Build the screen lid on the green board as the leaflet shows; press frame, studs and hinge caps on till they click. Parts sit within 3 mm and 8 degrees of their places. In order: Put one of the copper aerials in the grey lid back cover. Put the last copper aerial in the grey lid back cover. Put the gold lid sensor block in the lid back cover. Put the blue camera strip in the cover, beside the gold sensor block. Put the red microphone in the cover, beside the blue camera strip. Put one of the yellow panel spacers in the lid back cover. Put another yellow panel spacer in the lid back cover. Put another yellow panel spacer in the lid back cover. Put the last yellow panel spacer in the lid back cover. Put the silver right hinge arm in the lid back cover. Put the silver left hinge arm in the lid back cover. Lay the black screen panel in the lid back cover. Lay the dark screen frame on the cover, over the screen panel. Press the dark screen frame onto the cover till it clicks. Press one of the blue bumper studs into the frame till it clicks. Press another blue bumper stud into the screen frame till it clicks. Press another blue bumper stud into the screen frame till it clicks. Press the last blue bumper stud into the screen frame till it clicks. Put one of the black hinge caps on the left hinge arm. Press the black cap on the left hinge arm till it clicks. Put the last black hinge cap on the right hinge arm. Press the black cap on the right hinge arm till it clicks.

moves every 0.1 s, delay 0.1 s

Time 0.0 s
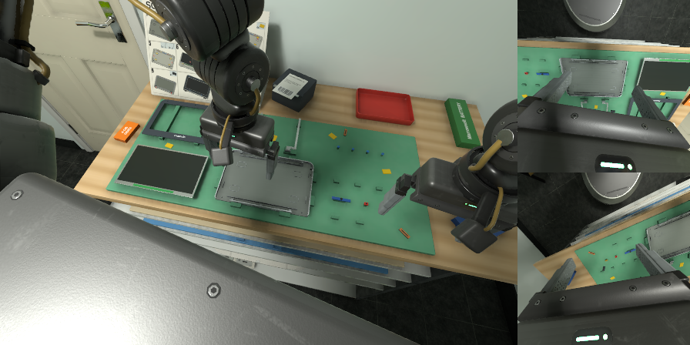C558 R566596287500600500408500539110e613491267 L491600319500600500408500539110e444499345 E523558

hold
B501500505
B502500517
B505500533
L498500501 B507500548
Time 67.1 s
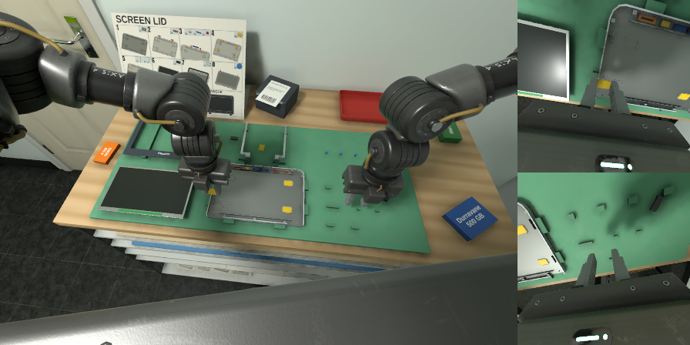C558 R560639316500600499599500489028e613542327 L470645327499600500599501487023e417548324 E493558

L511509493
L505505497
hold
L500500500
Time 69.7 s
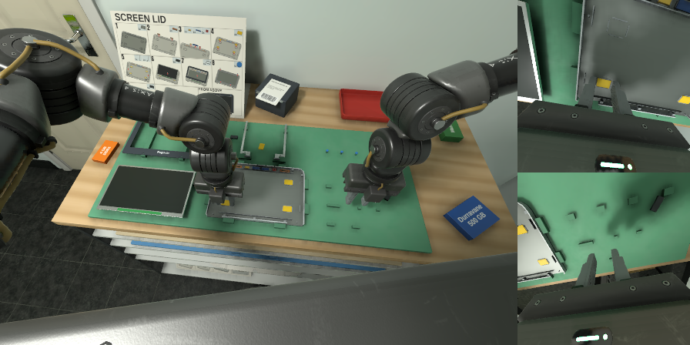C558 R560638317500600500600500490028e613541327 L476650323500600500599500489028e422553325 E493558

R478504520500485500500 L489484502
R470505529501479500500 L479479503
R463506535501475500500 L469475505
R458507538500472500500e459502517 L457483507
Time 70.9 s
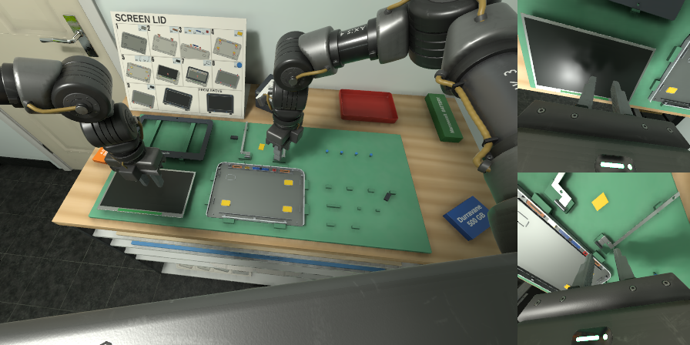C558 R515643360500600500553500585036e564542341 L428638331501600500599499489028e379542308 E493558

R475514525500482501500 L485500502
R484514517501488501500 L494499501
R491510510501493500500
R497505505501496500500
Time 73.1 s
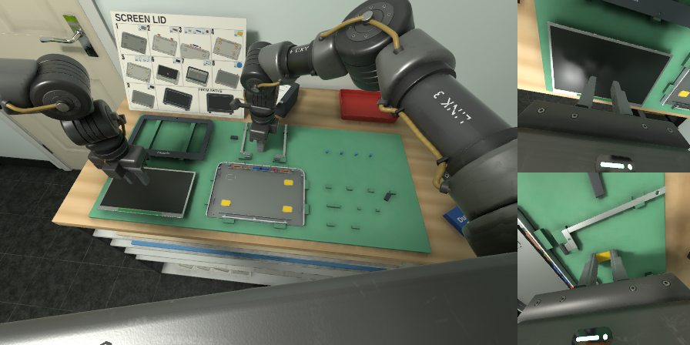C558 R502653372500600500525500597023e544551339 L421638332500600500599500489028e374542304 E493558

R500480499500501500500
R499479498500503500500
R496484495500506500500
R493488491500512500500
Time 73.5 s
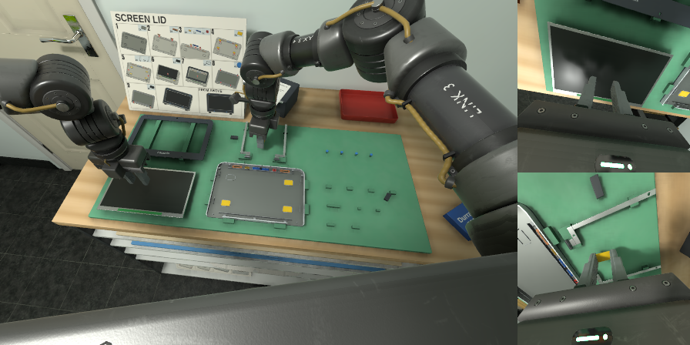C558 R502647372500600500527500596023e546547340 L421638332500600500599500489028e374542304 E493558

R490491487499518500500
R486494483499525500500
R483498479500530500500
R480500475500534500500
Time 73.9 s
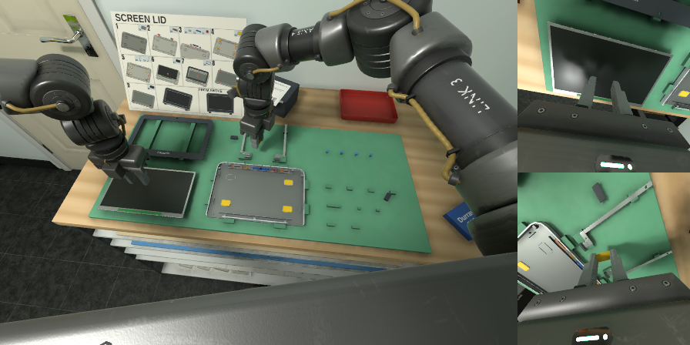C558 R498643367500600500550500586023e546545340 L421638332500600500599500489028e374542304 E493558

R479500474500536500500
R479500474500537500500
R480500474500537500500e488504497
R481500475500536500500e485499496 Le503496501
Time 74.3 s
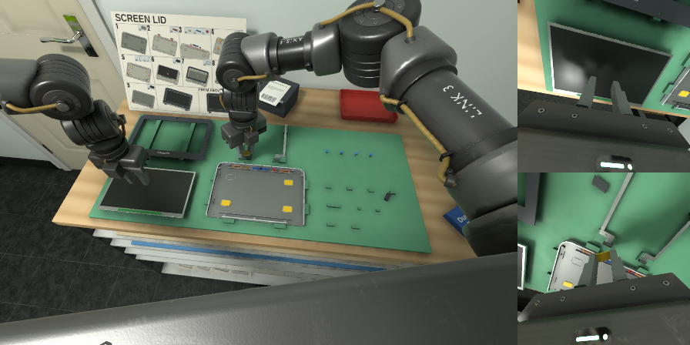C558 R489643356500600500586500550023e543550339 L421638332500600500599500489028e374542304 E493558

R482501476499533500500e484497497
R485509481499527500500e484502496
R488517485500522500500
R492517490500515500500
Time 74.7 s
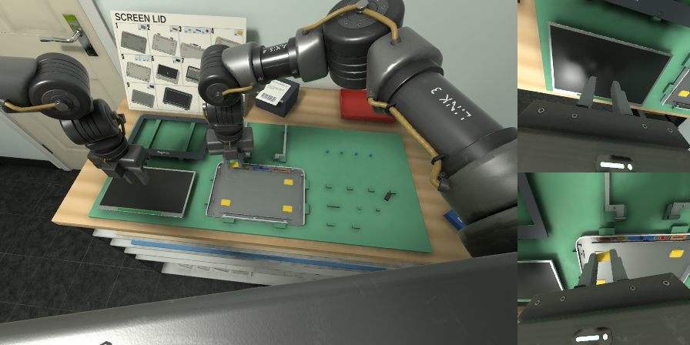C558 R482644347500600500600500505023e536549338 L421638332500600500599500489028e375540305 E493558

R495510494500509500500
R498504497
R500501498500501500500
hold
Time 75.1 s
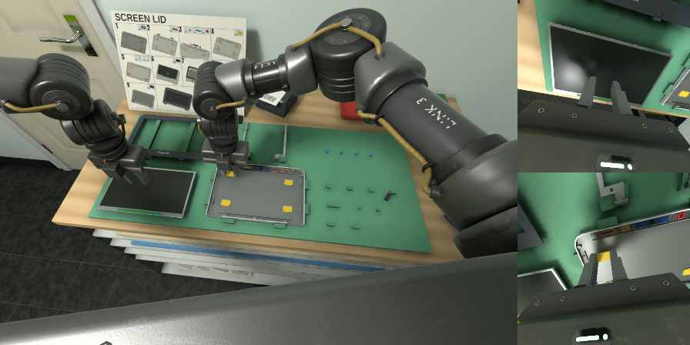C558 R479649344500600500599500489023e533554336 L421638332500600500599500489028e375540304 E493558

hold
R500503501
R500506501
R500507500
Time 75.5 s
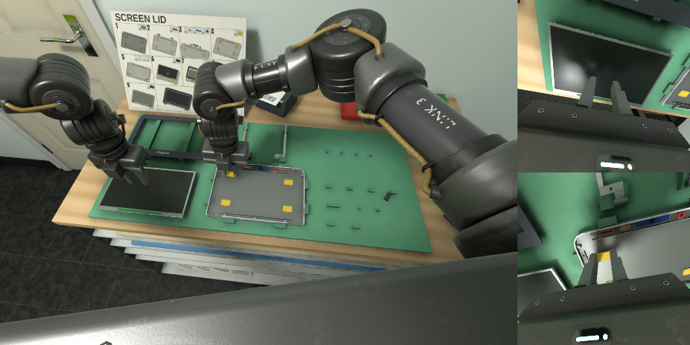C558 R479649344500600500599500489023e533554336 L421638332500600500599500489028e375540305 E493558

R500505500
R500503500
hold
hold
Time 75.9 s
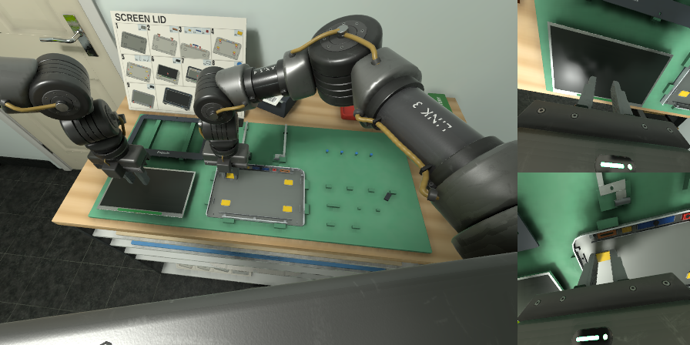C558 R479652344500600500599500489023e533556336 L421638332500600500599500489028e375540305 E493558

hold
R500500500500501500510
R500500500500501500506
hold
hold
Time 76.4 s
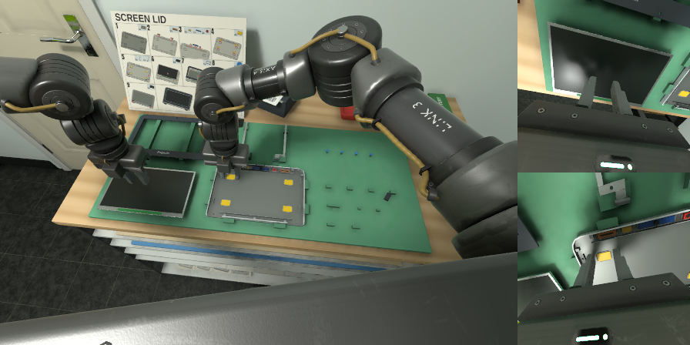C558 R479652344500600500599500488030e533556336 L421638332500600500599500489028e375540305 E493558

hold
hold
R500491500
R501483500500499500488
R503482501500497500500
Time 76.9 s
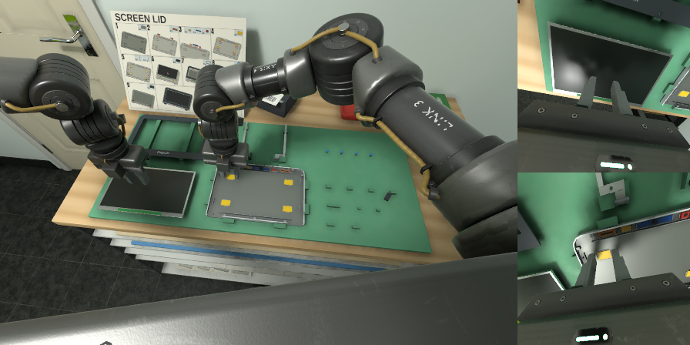C558 R479649344500600500599500488029e533555336 L421638332500600500599500489028e375540304 E493558

R506485501500493500500
R510487504500486500500
R515490507500480500500
R521495509500472500500
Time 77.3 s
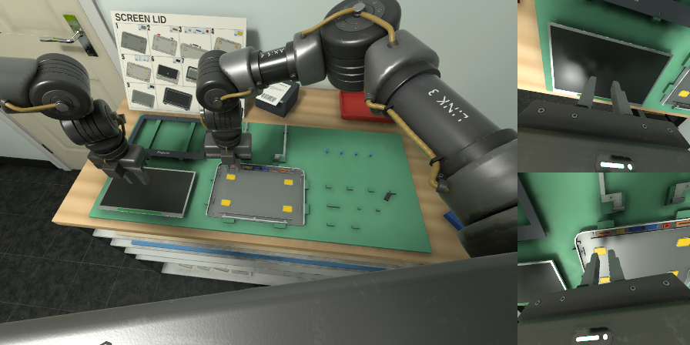C558 R482643345500600500600500504017e536550337 L421638332500600500599500489028e375540305 E493558

R526498511500466500500
R529500512500463500500
R530500513500461500500
R530500513500460500500e522486503
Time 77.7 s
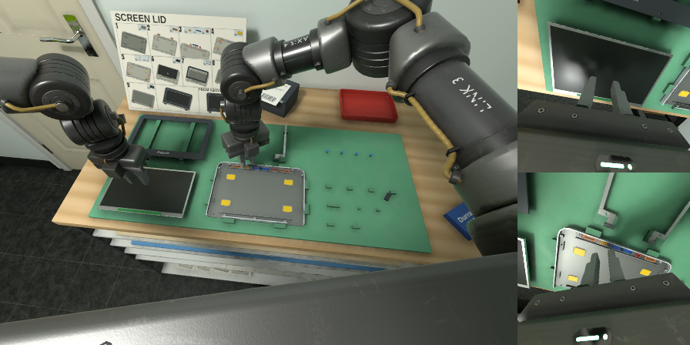C558 R493643350500600500586500551017e545545339 L421638332500600500599500489028e375540305 E493558

R529499513500461500500e520485502
R528500512500462500500e518486501
R527501511500464500500
R524505510500469500500
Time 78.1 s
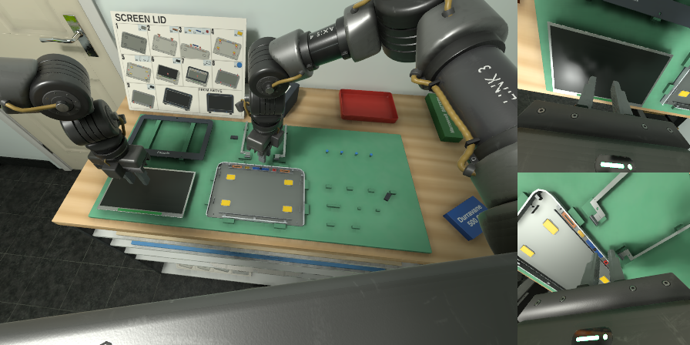C558 R505643355500600500545500590017e553539340 L421638332500600500599500489028e375540305 E493558

R519509508499476500500
R513510505500483500500
R507509503500490500500e505507501
R503505501500495500500e504507501
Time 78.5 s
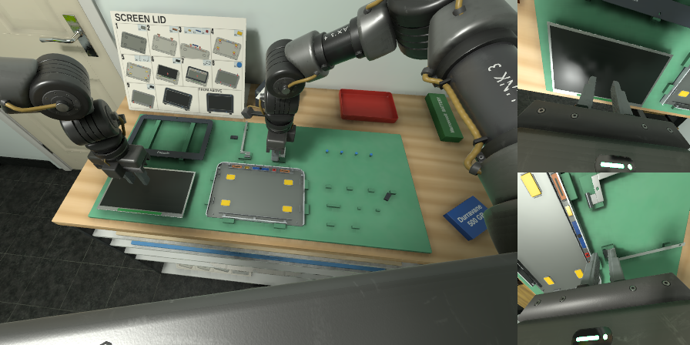C558 R512646358500600500514500599017e558538340 L421638332500600500599500489028e374540304 E493558

hold
hold
R500500500
R500501500
R500505500
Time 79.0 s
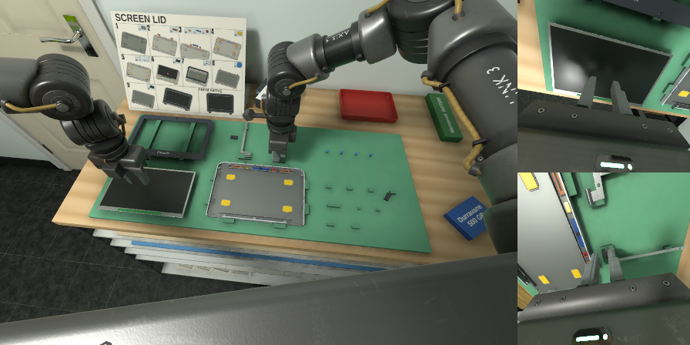C558 R513647358500600500511500599017e559540341 L421638332500600500599500489028e375540305 E493558

R500509500
R500509500
R500506500
hold
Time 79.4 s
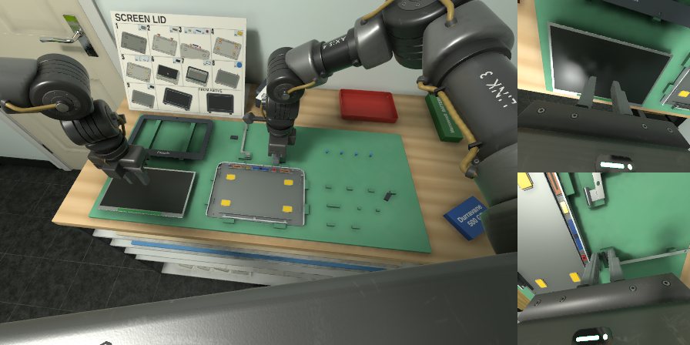C558 R513650358500600500511500599017e559542341 L421638332500600500599500489028e375540305 E493558

hold
R500500500500500500483
hold
hold
hold
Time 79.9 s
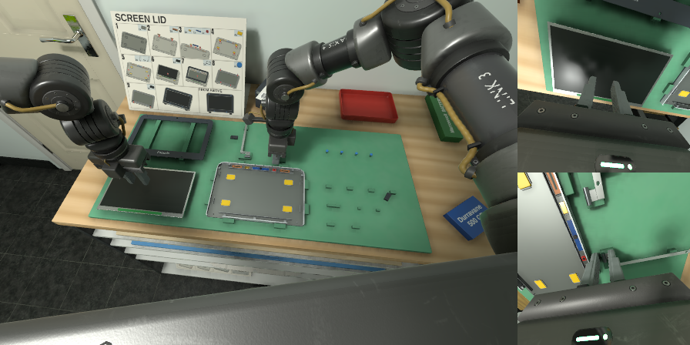C558 R513651358500600500511500599013e558543341 L421638332500600500599500489028e375540305 E493558

hold
hold
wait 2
R501492500
R501485499
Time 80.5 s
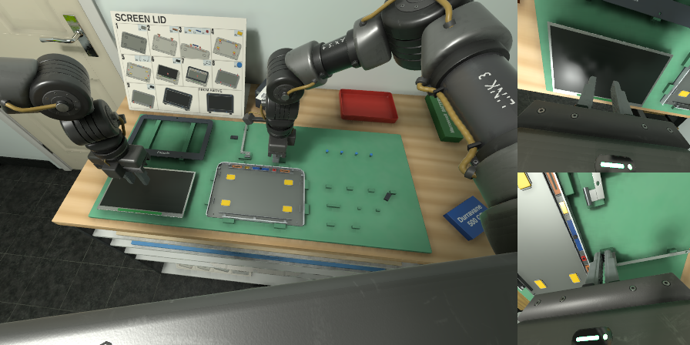C558 R513650358500600500511500599006e558543341 L421638332500600500599500489028e375540305 E493558

R501483495
R501486489
R502489480
R505493470
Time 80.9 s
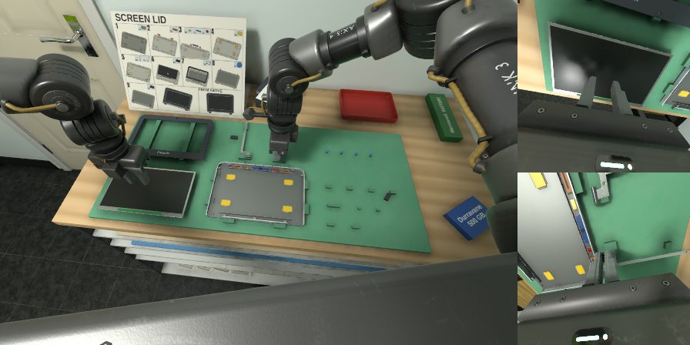C558 R513644355500600500511500599006e561538341 L421638332500600500599500489028e375540305 E493558

R507497458
R508499450
R509500446e501498499
R509500445
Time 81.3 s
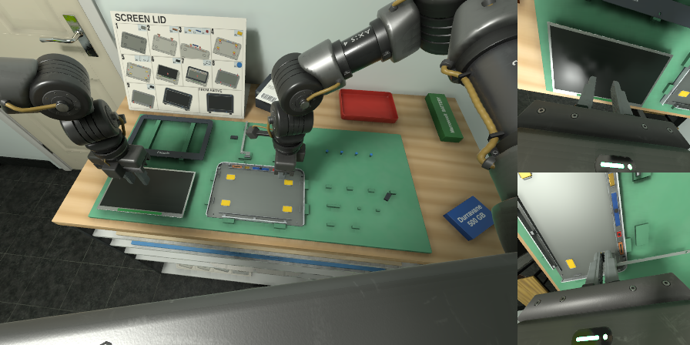C558 R516643337499600500511500599006e565536340 L421638332500600500599500489028e374540305 E493558

R508500444
R508501446
R508507455
R506513464
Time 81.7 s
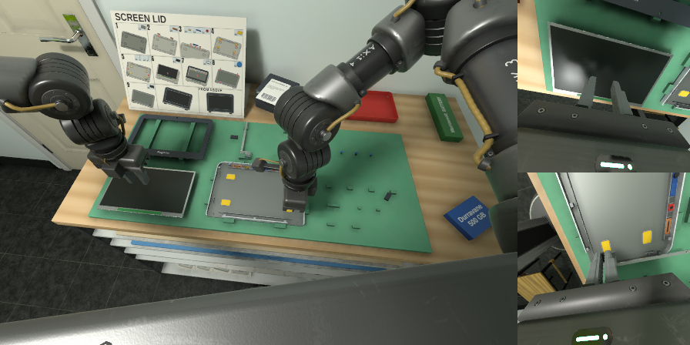C558 R520643314499600500511500599006e562537341 L421638332500600500599500489028e375540305 E493558

R504513476
R502509485
R501504493
hold
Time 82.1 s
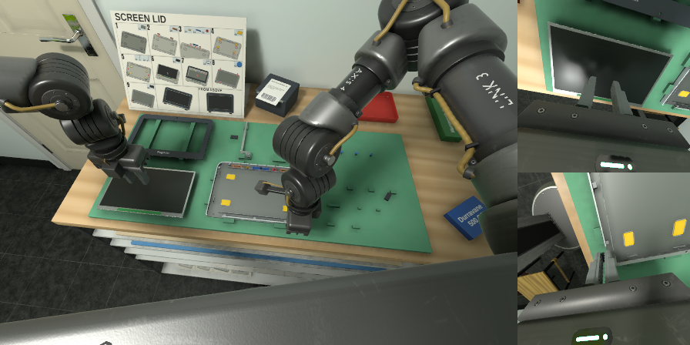C558 R521647305500600500511500599006e557543341 L421638332500600500599500489028e375540304 E493558

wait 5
R500500500
hold
R500501500
R499503500e494500499
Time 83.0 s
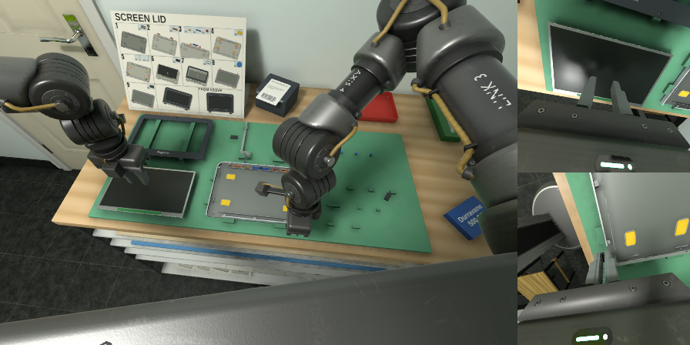C558 R521648305500600500511500599006e557544341 L421638332500600500599500489028e375540305 E493558

R499505500e496503500
R499504500e497504500
R500503500
R501502500
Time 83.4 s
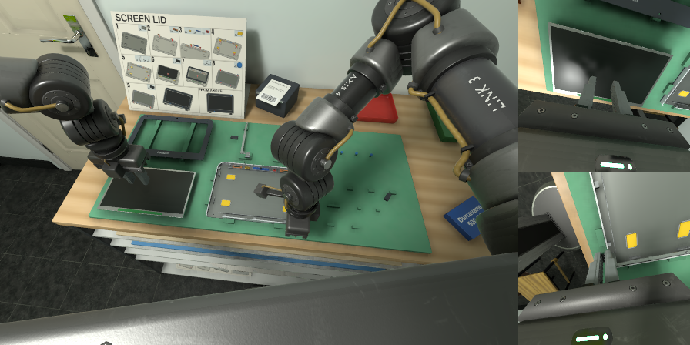C558 R521650304500600500511500599006e556545341 L421638332500600500599500489028e375540305 E493558

hold
R501500500
hold
hold
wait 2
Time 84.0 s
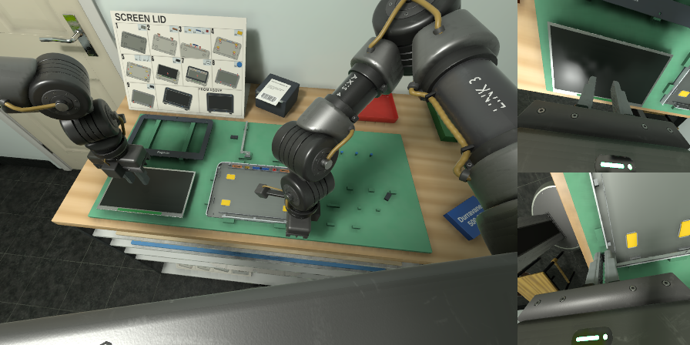C558 R521650304500600500511500599006e556545341 L421638332500600500599500489028e375540305 E493558

R500501500
R500502500
R500502500
R500502500
hold
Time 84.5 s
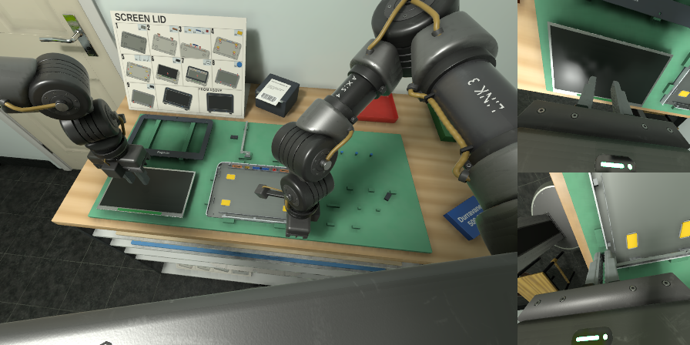C558 R521651305500600500511500599006e556546341 L421638332500600500599500489028e375540305 E493558

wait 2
R500501500
R500503500
hold
R500501499500501500510
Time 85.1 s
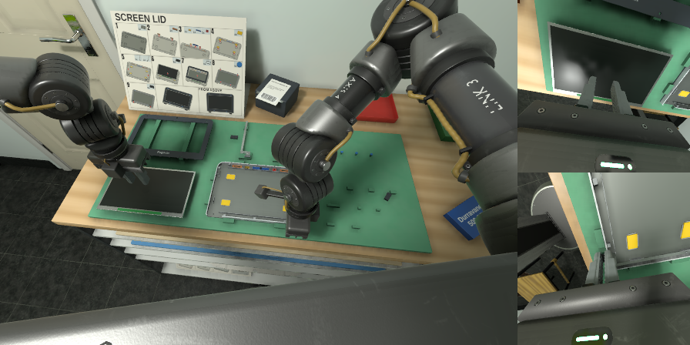C558 R521651305500600500511500599006e556547341 L421638332500600500599500489028e375540305 E493558

R500500499500501500506
hold
hold
hold
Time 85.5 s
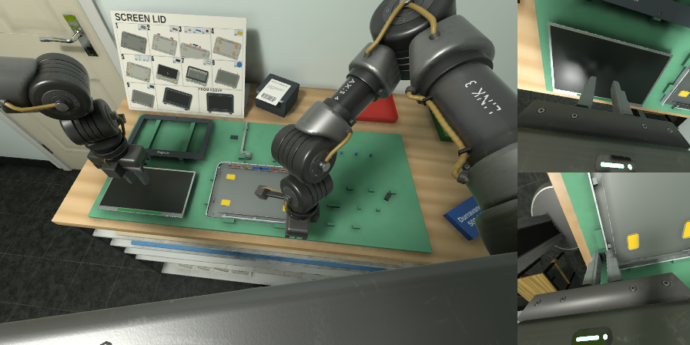C558 R521652304500600500512500599012e556547341 L421638332500600500599500489028e375540305 E493558

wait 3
R500492500 L505500502500503500489
R501484500 L512501504500507500500
R504482501500502500500 L522503509500514500500
R508484503500506500500 L532504513500521501500
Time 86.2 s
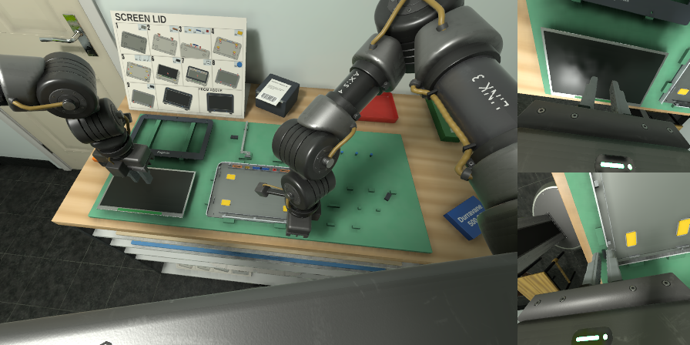C558 R521647305500600500512500599012e556544341 L424638333500600500598500482018e377540306 E493558

R515480505500513500500 L544505518500528501500
R522476507500520500500 L554507522500533500500
R530483509500526500500 L559507523500536500500
R536493511500532500500e544488495 L560506524500538500500
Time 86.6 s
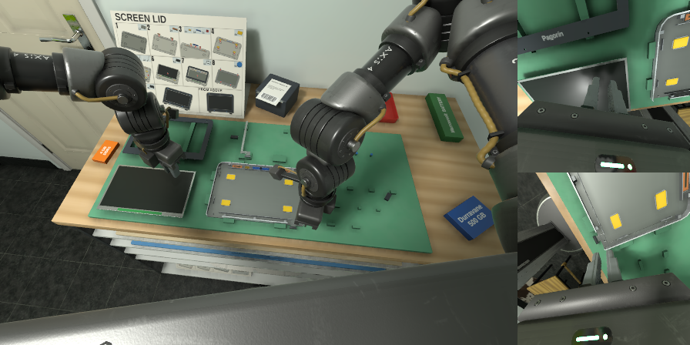C558 R528639307500600500534500594012e564535340 L444641341500600500581500442017e393542316 E493558

R541499512500536500500e555497493 L561504525500539500500
R542500513500537499500e563507490 L561502525501539499500
R542500512499536499500e562509485 L559500524501538499500
R539500511500534500500e557510481 L556500522500536500500
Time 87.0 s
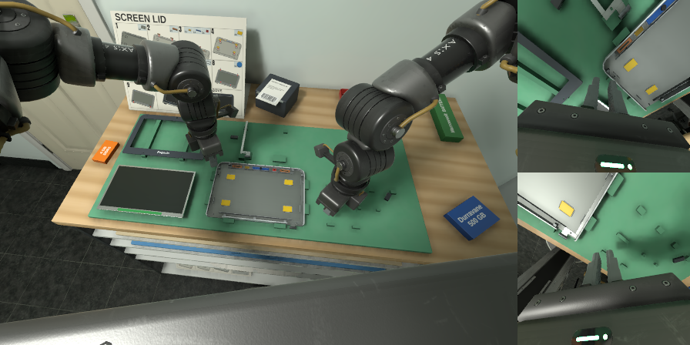C558 R545638312500600500577500564012e587534337 L469643352500600500537500407017e420543324 E493558

R532500510501529500500e548509481 L548504519501531500500
R525500508500524499500 L539509515501525500500
R517499506500516499500 L525510511501517500500e532513498
R509499503500509499500 L514509507500510499500e518513498
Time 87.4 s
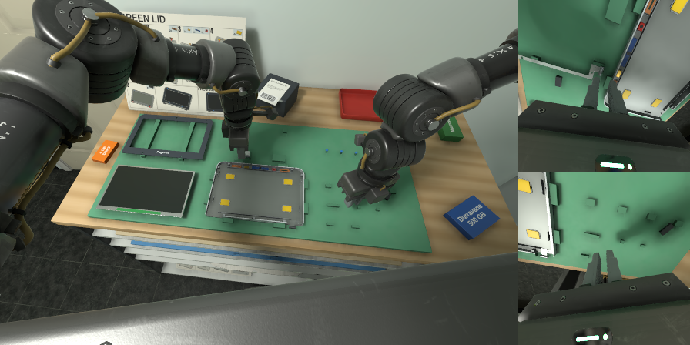C558 R558638316500600500596500528012e607537329 L488645359499600500495500400017e445544325 E493558

R503500501500504500500 L504505503500505499500
L501502501
hold
hold
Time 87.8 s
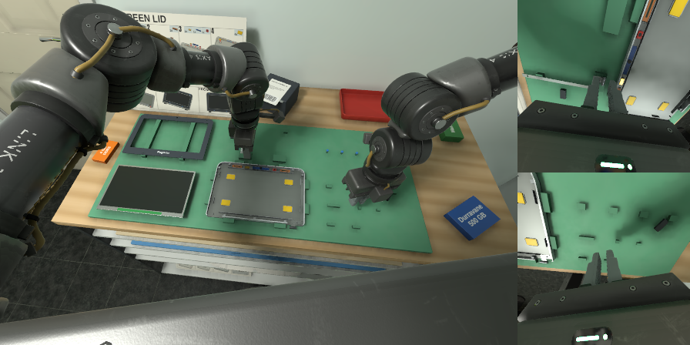C558 R560638316500600500597500523012e611537327 L491647361500600500488500401017e451547324 E493558

L500505499
L499510500
L499509500
L500506500
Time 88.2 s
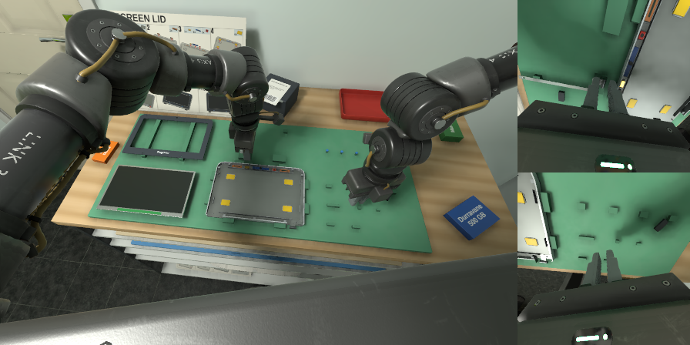C558 R560638316500600500597500523012e611537327 L491649361500600500489500401017e451549324 E493558

Le500505500
hold
R500500500
L499500500
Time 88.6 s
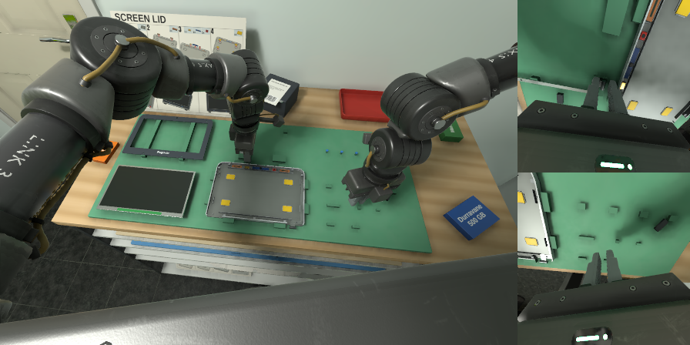C558 R560638316500600500597500523012e611537327 L491650361500600500488500401017e451551324 E493558

L499500500500500500483
hold
hold
hold
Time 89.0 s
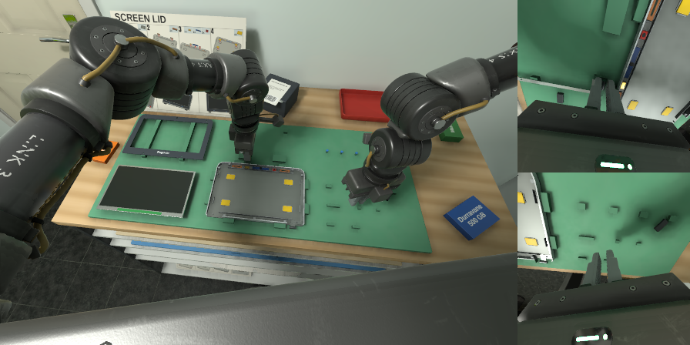C558 R560638316500600500597500523012e611537327 L491650361500600500488500401007e451551324 E493558

hold
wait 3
L500492500
L500485499
L498483495
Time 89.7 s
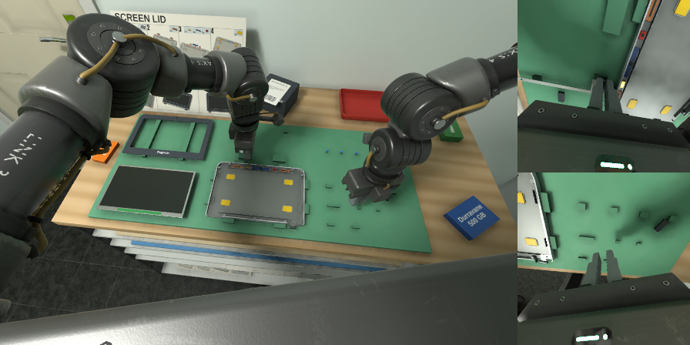C558 R560638316500600500597500523012e611537327 L491648361500600500489500401006e450550324 E493558

L496486489
L492489481
L489493472
L485497461
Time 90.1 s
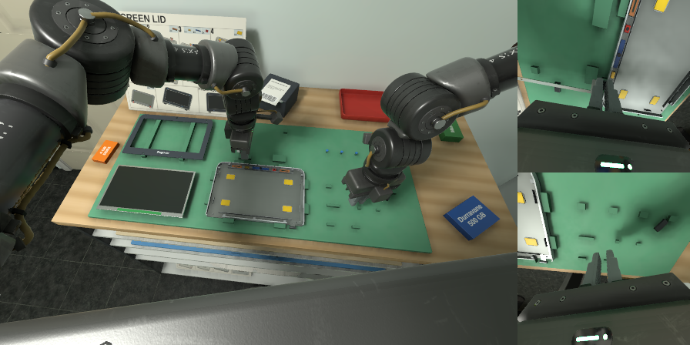C558 R560638316500600500597500523012e611537327 L489643355500600500488500401006e445545325 E493558

L482499453
L480500449
L479500447
L480500447
